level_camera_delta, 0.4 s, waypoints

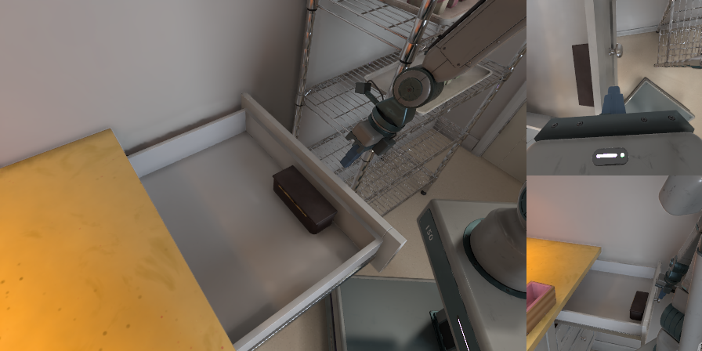R 206 528 488, -36 93 2, 76 28 59, 0. Camera 651, 2 77 64, 100 -2 0

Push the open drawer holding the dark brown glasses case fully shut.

R495570497494498502500
